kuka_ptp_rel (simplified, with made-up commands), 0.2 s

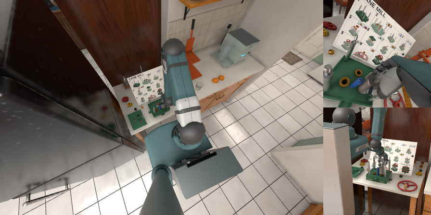R joints 7 59 133 -48 5, 438 -30 136, -2 6 -100, 98 -20 -3, 41, tips 16 19 124, 24 74 126, 7 74 125. Torso joints 936. Base. Camera -1 151 1006, 41 -15 -90, -35 -94 0

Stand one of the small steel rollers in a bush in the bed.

PTP_REL {A1 0.01, A2 1.04, A3 -0.49, A4 -0.56, A5 0.00}
GRIP(25.5)
